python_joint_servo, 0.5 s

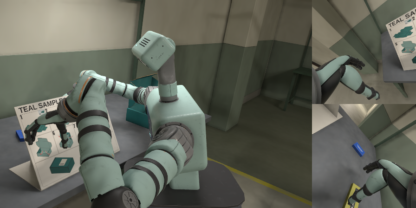R joints 10 73 18 101 102 -79 3, 499 -481 869, 8 -11 -99, 90 43 2, 79, tips 12 -7 104, 18 85 106, 3 85 105. L joints 64 78 -7 135 122 -117 102, 439 220 1052, 5 -15 -99, -99 10 -7, 75, tips 13 5 104, 18 -83 106, 3 -83 106. Torso joints 155. Base. Camera 284 960 1441, -15 -93 -32, -98 12 14
right.servo_j([0.183, 1.268, 0.309, 1.765, 1.780, -1.387, 0.051])
right.gripper.move(0.079)
right.move_thumb(0.012, -0.007, 0.104)
right.move_index(0.018, 0.085, 0.106)
right.move_middle(0.003, 0.085, 0.105)
left.servo_j([1.111, 1.362, -0.114, 2.354, 2.126, -2.050, 1.782])
left.gripper.move(0.075)
left.move_thumb(0.013, 0.005, 0.104)
left.move_index(0.018, -0.083, 0.106)
left.move_middle(0.003, -0.083, 0.106)
torso.move(0.155)
base.move(0.000, 0.000, 0.000)

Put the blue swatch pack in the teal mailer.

right.servo_j([0.694, 1.166, -0.116, 1.601, 1.619, -1.417, 0.174])
right.move_thumb(0.012, -0.007, 0.105)
right.move_middle(0.003, 0.084, 0.105)
left.servo_j([1.117, 1.367, -0.111, 2.354, 2.133, -2.049, 1.784])
left.move_thumb(0.012, 0.004, 0.104)
torso.move(0.154)
